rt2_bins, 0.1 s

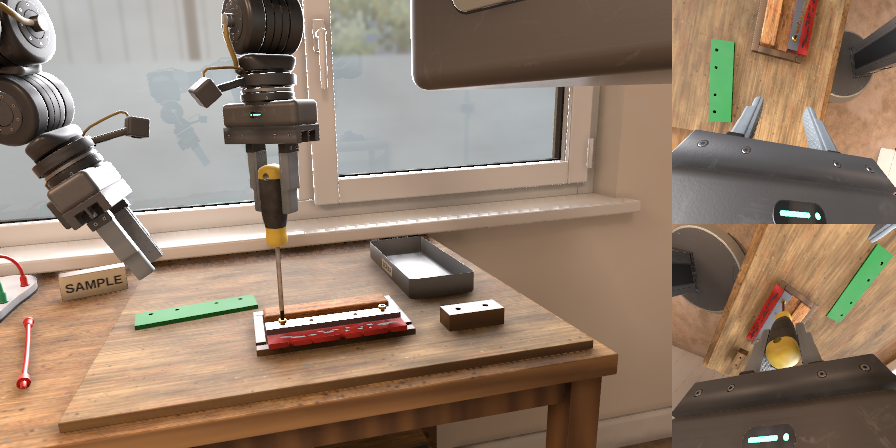R 501 70 941, 0 0 -100, 90 43 0, 33. L 559 220 885, -18 -45 -88, -93 36 0, 56. Camera -40 326 1048, 82 -52 -23, -54 -84 -5

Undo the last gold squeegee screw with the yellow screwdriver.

0 129 128 128 129 129 159 252 128 128 128 128 128 128 126
